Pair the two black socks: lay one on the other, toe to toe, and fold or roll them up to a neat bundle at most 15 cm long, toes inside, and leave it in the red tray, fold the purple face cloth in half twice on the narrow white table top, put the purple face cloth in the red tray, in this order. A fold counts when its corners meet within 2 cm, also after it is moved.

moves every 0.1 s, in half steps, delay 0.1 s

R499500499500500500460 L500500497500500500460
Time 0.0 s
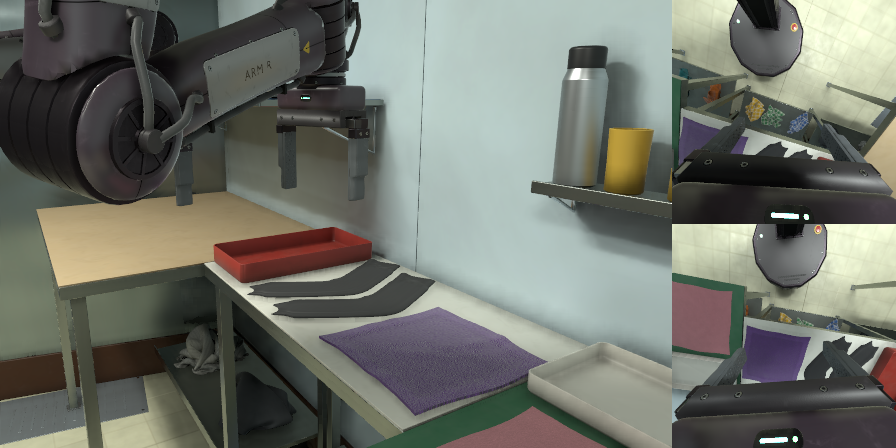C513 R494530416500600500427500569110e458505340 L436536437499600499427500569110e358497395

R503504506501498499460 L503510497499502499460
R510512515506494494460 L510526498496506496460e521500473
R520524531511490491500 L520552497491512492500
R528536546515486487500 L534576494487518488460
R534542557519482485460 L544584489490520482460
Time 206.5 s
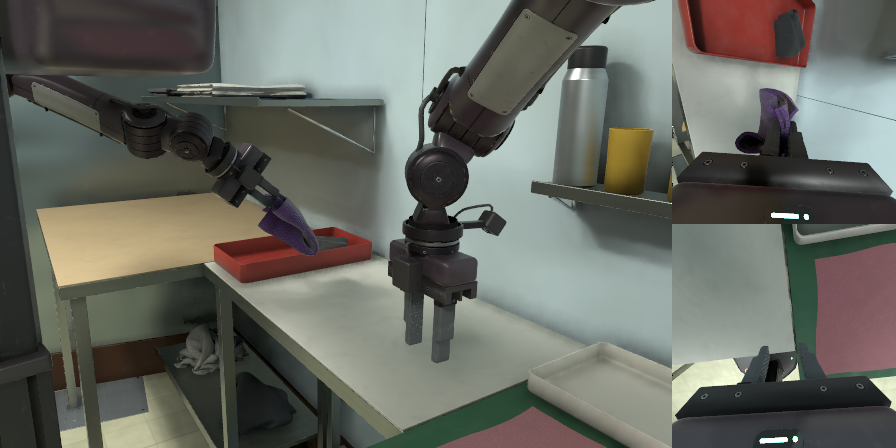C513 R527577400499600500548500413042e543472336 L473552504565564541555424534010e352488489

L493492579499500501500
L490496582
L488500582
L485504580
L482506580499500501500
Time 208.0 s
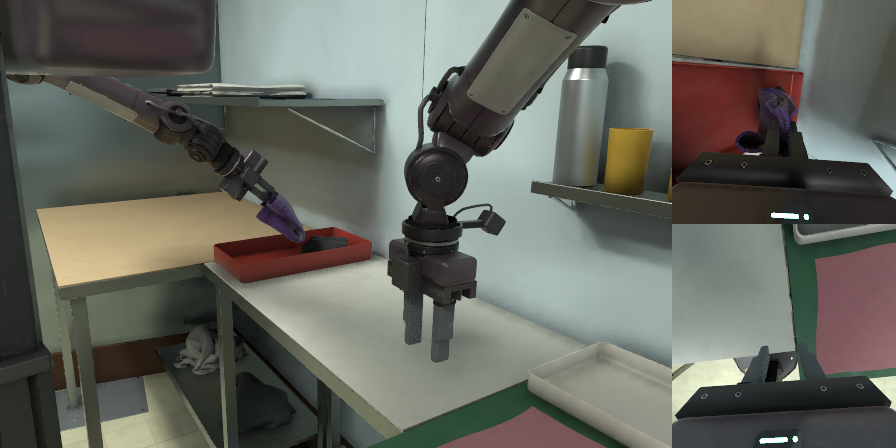C513 R527576400500600500548500413042e543472336 L464561555564566540556425535010e357481499

hold
hold
L500498497
L500496494
hold
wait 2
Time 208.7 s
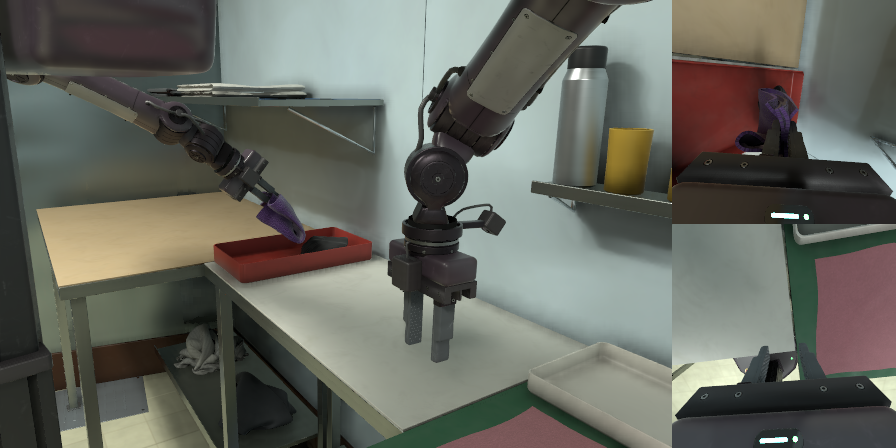C513 R527576400500600500548500413042e543472336 L464561555564566540556425535010e357481498

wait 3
L501506499499500501500
L506514500
L511526500499500504500
L514536500496500507500
L513542498496500507500
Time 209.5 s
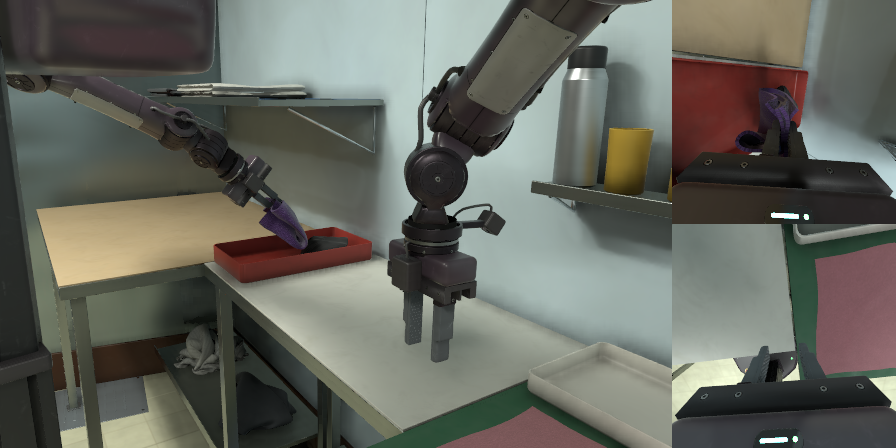C513 R527576400500600500548500413042e543472336 L466565555563567539557426536010e359485498

L508544494496500507500
L500542492497500506500
L490540487497500506500
L480534483497500506500
L471528481496500507500
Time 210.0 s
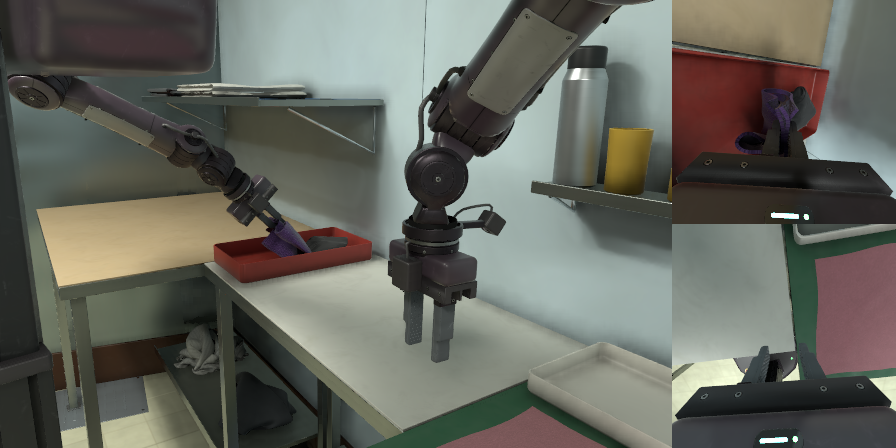C513 R527576400500600500548500413042e543472336 L466577553559572537561430538010e365492496

L468524481494500506500
L470522482496500504500
L477514489499500504500
L487508493
hold
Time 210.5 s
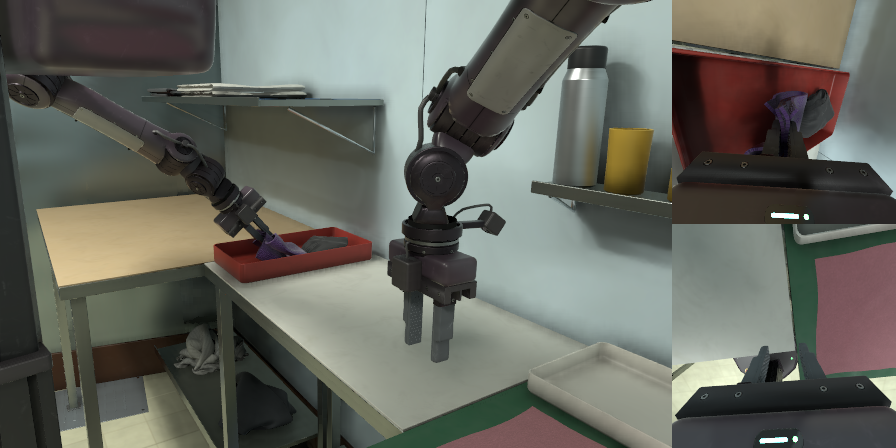C513 R527576400500600500548500413042e543472336 L459583549556575535564434540010e362491495

L497500497499500501500
hold
hold
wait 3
L494502497499500504500
L490508496495500509500
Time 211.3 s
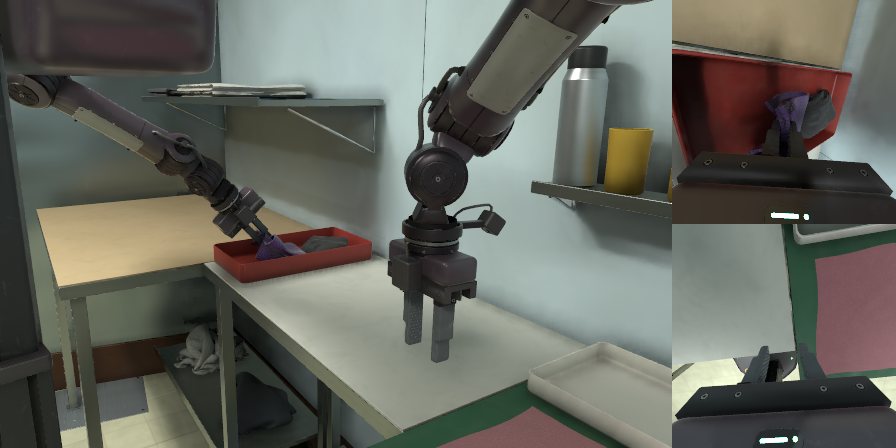C513 R527576400500600500548500413042e543472336 L459584549555576534564435540010e362491495

L483516498490500516500
L477522495488500519500
L479522496488500519500
L479522496489500520500
L486516497492500514500
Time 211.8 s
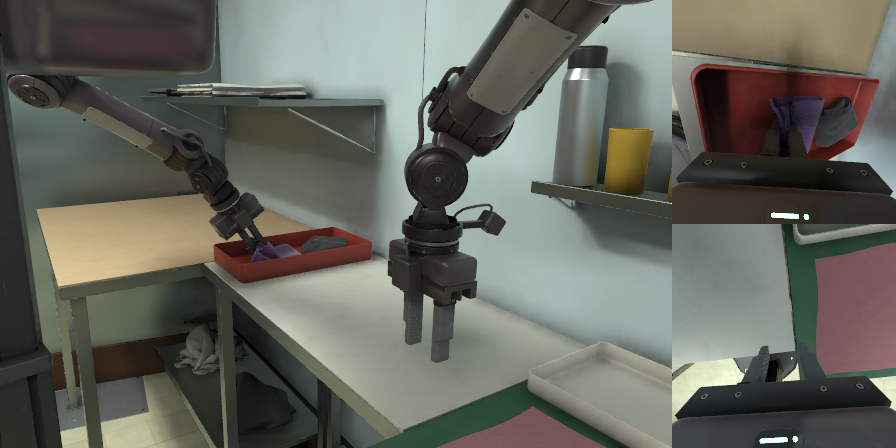C513 R527576400500600500548500413042e543472336 L454589549544586527573449545010e365492497

L491510497495500509500
hold
hold
L496500499499500501520
hold
L499500499
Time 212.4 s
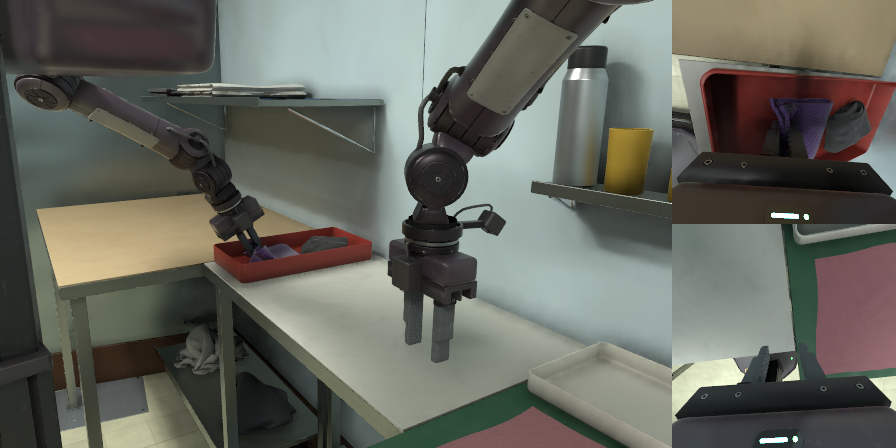C513 R527576400500600500548500413042e543472336 L453591549539589524575454547010e368493498

hold
hold
hold
L499496499500500500514
L494494497
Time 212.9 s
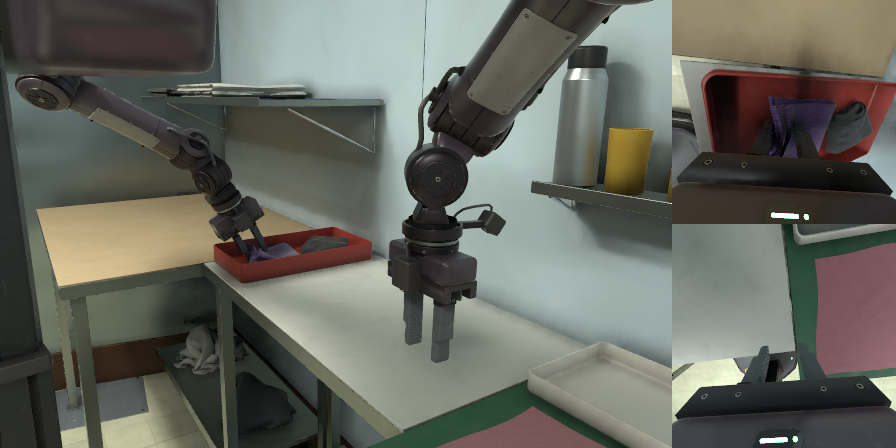C513 R527576400500600500548500413042e543472336 L452591549539589524576455547030e368493498

L489494495499500504500
L484496490495500509500
L480498492492500514500
L477502492489500517500
L479506493489500517500
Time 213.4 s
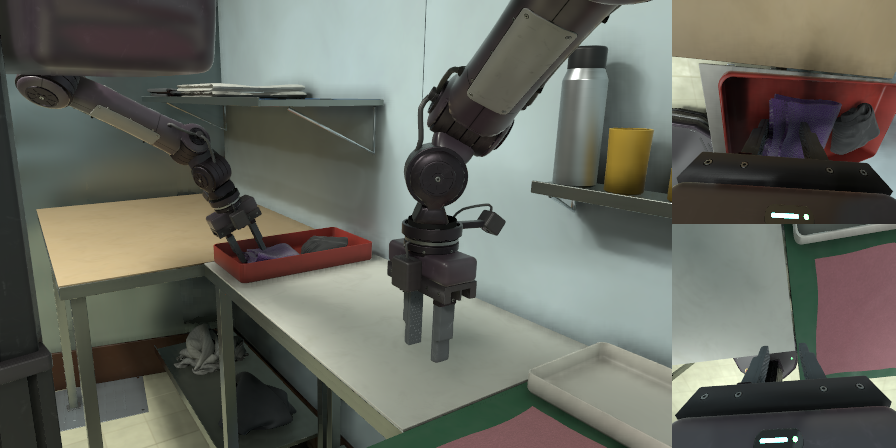C513 R527576400500600500548500413042e543472336 L449591547533592520578462549044e368491499

L483506495490500516500
L486506495493500513500
L490502496496500507500
L497500497
hold
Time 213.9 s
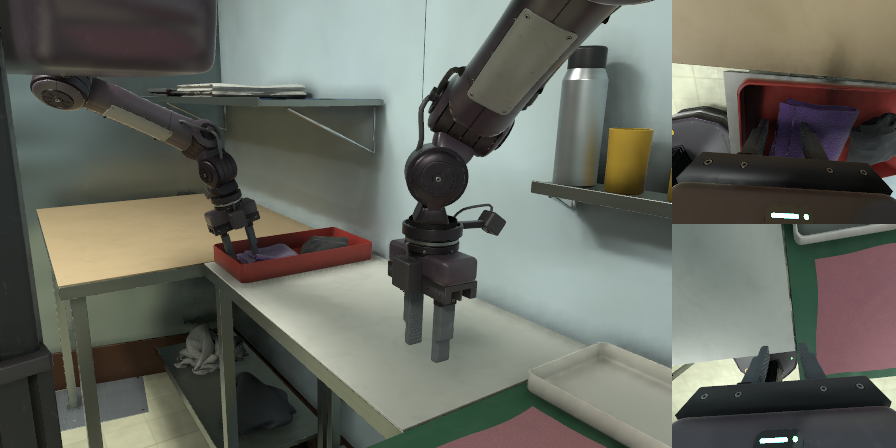C513 R527576400499600500548500413042e543472336 L445592546521597513582476551044e372492501

hold
L500494500499500504500
L501488501497500506486
L503488506495500509500
L506490508493500510500
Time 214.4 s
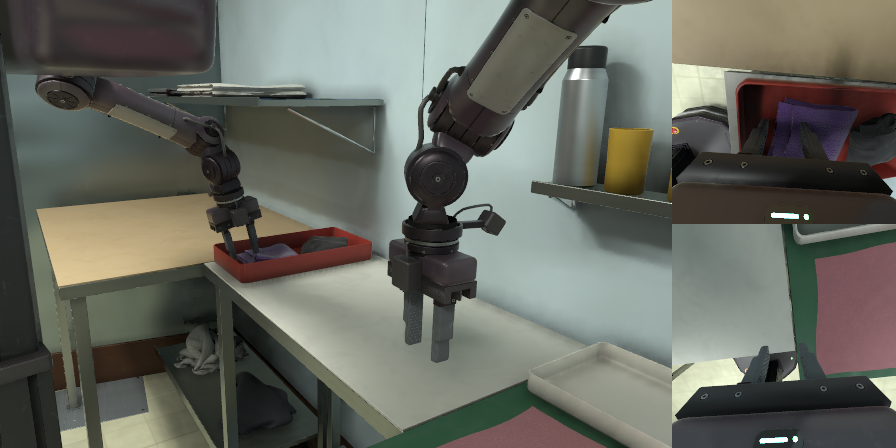C513 R527576400500600500548500413042e543472336 L445591547518598511583479552044e374493502

L509494511493500510500
L510498513495500509500
L509504508496500507500
L506508506497500506500
L503508503499500504500
